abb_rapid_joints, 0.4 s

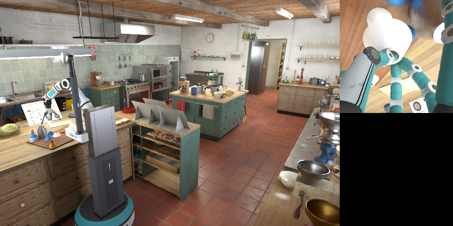R joints -13 32 90 -5 50 24, 664 130 204, 14 -3 -99, 98 -14 14, 6, tips 0 -11 146, 91 -29 145, 7 9 145, -7 9 146, -90 -29 144. Torso joints 795. Base. Camera -1758 1084 975, 59 -75 -30, -78 -62 0
MoveAbsJ [-13.5,32.3,90.2,-4.6,50.1,24.3], vmax, fine, tool0;
g_MoveTo 5.6;
Set_thumb [0.0,-10.5,145.8];
Set_index [90.7,-29.1,144.8];
Set_middle [6.9,8.7,145.4];
Set_ring [-6.6,8.5,145.8];
Set_little [-90.0,-29.0,144.5];
Set_torso [794.8];
Set_base [0.0,0.0,0.0];

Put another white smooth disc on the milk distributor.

MoveAbsJ [-22.1,38.0,79.8,-7.7,53.0,37.3], vmax, fine, tool0;
g_MoveTo 0.0;
Set_thumb [0.0,-6.3,143.4];
Set_index [90.6,-29.0,144.9];
Set_middle [4.9,5.9,143.5];
Set_ring [-3.7,4.8,143.2];
Set_little [-90.1,-29.0,144.4];
Set_base [-0.2,0.0,0.0];
